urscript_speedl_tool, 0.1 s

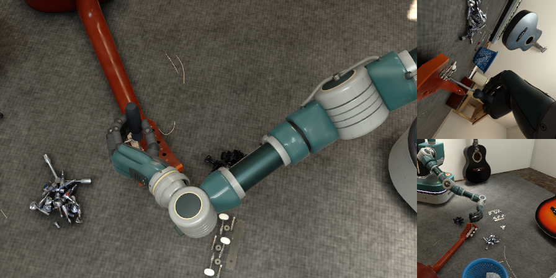R -72 846 459, -4 18 98, -100 6 -5, 19, tips 4 28 123, 21 61 125, 5 63 126, -12 64 123, -27 63 109. Camera 1004, 7 88 46, 100 -8 0

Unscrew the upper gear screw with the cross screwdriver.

speedl(in_tool([0.011, 0.003, -0.001, 0.00, 0.00, 0.00]), a=5)
rq_move(246)
set_thumb([0.000, 0.000, 0.000])
set_index([0.000, 0.000, 0.000])
set_middle([0.000, 0.000, 0.000])
set_ring([0.000, 0.000, 0.000])
set_little([0.000, 0.000, 0.000])
